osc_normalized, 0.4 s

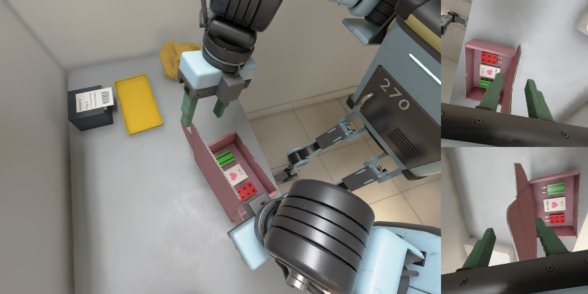R 601 -127 319, 30 5 -95, -94 -15 -30, 62. L 587 85 254, 2 -12 -99, 99 15 0, 35. Base. Camera 671 80 646, -20 -37 -91, -92 39 5

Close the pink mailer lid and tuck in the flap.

[0.000, 0.000, 0.000, 0.000, 0.000, 0.000, -0.13, 0.000, 0.000, -0.181, 0.000, 0.000, 0.000, 0.42, 0.000, 0.000, 0.000]
